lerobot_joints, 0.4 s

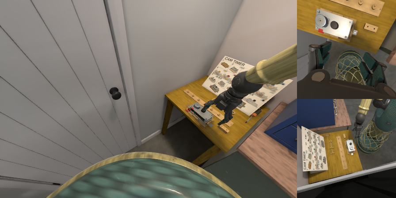R joints 165 12 -5 137 -17 -25 55, 509 -286 959, 6 5 -100, -74 -66 -8, 90. Torso joints 564. Camera 129 14 1414, 69 12 -72, 17 -98 0
{"j1.pos": 165.1, "j2.pos": 12.1, "j3.pos": -5.2, "j4.pos": 136.7, "j5.pos": -16.9, "j6.pos": -25.1, "j7.pos": 54.9, "grip.pos": 80, "t1.pos": 563.7}

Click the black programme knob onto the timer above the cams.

{"j1.pos": 165.4, "j2.pos": 12.1, "j3.pos": -5.3, "j4.pos": 136.9, "j5.pos": -16.9, "j6.pos": -25.4, "j7.pos": 54.8, "grip.pos": 80, "t1.pos": 563.6}
